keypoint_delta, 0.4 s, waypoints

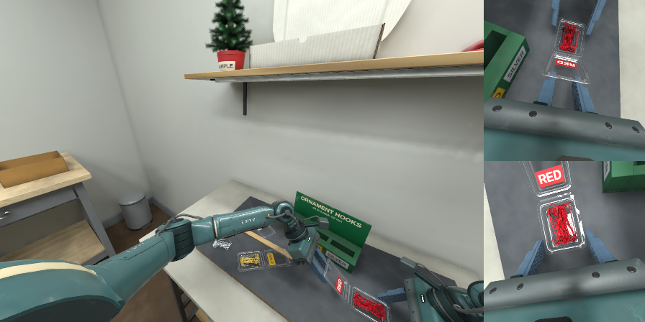R 356 509 210, -40 87 29, 59 0 81, 67. L 239 484 294, 57 70 -42, -59 0 -81, 28. Base. Camera 548, 0 41 91, 100 0 0

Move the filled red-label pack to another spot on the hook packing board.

R500511499502501504497501496 L534463475499501501499501500 B500500500
